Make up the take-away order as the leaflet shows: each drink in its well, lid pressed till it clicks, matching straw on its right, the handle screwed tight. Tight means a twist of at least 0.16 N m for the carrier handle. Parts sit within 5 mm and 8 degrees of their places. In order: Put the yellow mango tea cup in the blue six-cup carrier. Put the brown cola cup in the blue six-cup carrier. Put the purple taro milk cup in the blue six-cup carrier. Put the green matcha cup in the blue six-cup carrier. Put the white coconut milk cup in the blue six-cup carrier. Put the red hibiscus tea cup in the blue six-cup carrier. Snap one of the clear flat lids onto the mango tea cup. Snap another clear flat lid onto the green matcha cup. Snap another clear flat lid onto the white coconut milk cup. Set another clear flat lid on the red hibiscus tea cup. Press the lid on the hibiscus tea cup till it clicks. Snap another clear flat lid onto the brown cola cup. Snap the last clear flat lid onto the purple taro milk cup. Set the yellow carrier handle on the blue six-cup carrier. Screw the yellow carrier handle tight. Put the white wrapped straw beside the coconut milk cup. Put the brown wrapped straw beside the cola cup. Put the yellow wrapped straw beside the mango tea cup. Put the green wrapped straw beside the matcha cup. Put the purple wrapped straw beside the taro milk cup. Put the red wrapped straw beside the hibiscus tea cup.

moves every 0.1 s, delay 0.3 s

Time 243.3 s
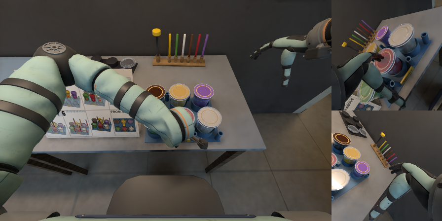C556 R574567328500600500475500597080t509476596i519602598m503601603e633534255 L515615304499600493476493403081t513524595i518398596m503396596e443551313 E500552

L471469505502500499500
Rt500499499 L461472508503500499500m499500500
L456475510m499500499
L454477511502500500500
L454479512503500500500
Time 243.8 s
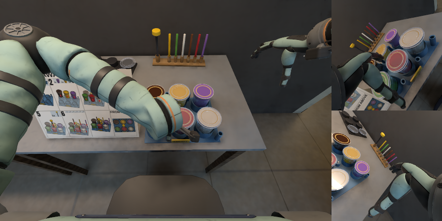C556 R574567328500600500475500597080t512478597i517601597m503602599e632533254 L504601307500600497475497403081t513524595i518398596m504397598e429540311 E500552

L455479511
L455479510e445499467
L457479510500499500500e447530467
L456480511e453538465
L454482512e461516461
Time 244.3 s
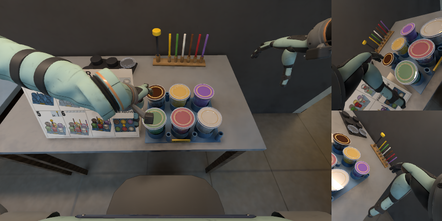C556 R574567328500600500475500597080t512478596i517601597m503602599e633533254 L480590313501600500475500403081t513524595i518398596m503397597e399535297 E500552

L454480512
L455479511
L456478511
L456478511
L456479511
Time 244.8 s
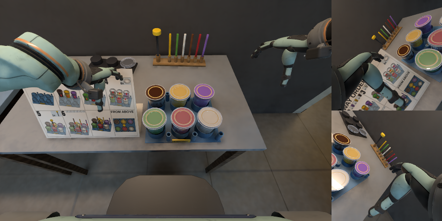C556 R574567328500600500475500597080t512478596i517601597m503602598e633533254 L455579320501600500476500403081t513524595i518398596m503397597e378540274 E500552

L460481510
L465484509
L474487507
L482491504
L491495501
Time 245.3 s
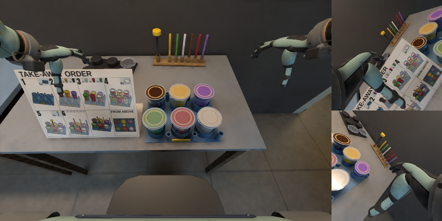C556 R574567328500600500475500597080t512478596i517601597m503602598e633533255 L435570326501600500476500403081t513524595i518398596m503397597e372532256 E500552

hold
hold
hold
hold
hold
hold
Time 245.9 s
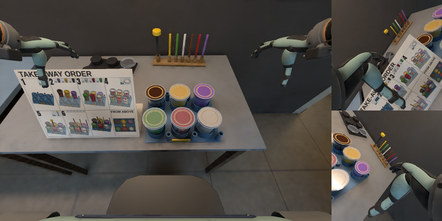C556 R574567328500600500475500597080t512478596i517601597m503602598e633533255 L428567327500600500476500403081t513524595i518398596m503397597e371529251 E500552

hold
B501501503
B505503512
B512506526
B518509540
B523512552
B527515561
B530517568
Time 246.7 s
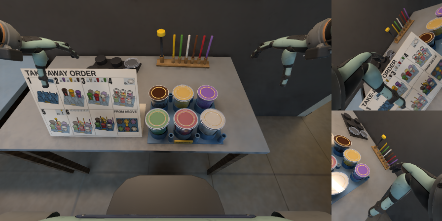C556 R574567329500600500475500597080t512478596i517601597m503602598e631534260 L428566328500600501476501403081t513524595i518398596m503397597e369530251 E500552

B531518572
B531518572
B530517569
B528516564
B524513555
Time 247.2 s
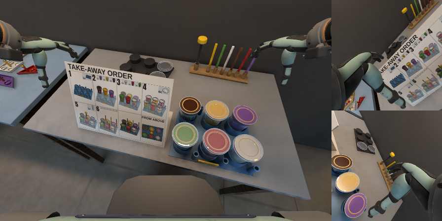C556 R574567328500600500475500597080t512478596i517601597m503602598e633534254 L428567327500600500476500403081t513524595i518398596m503397597e371529250 E500552

B519510543
B513507530
B507504516
hold
hold
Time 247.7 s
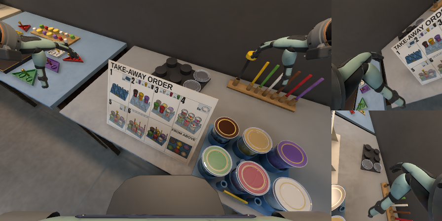C557 R574567328500600500475500597080t512478596i517601597m503602598e634533253 L428567327501600500476500403081t513524595i518398596m503397597e372529249 E500552

hold
hold
hold
hold
L500499498
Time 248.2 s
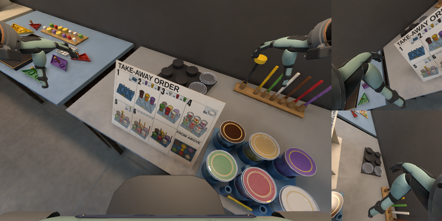C556 R574566328500600500475500597080t512478596i517601597m503602598e633533255 L428567327500600500476501403081t513524595i518398596m503397597e371529251 E500552

hold
hold
R500500500
R498508510500501500500
R496517521
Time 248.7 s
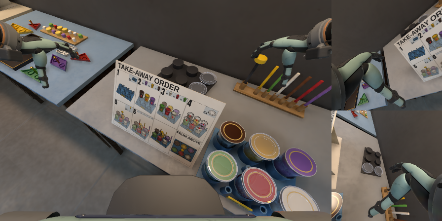C556 R574567328500600500475500597080t512478596i517601597m503602598e633533255 L428567327500600500476500403081t513524595i518398596m503397597e372529251 E500552

R495526530501502500500
R495531536501503500500
R494533539501503500500
R493534539501503500500
R493535539501504499500
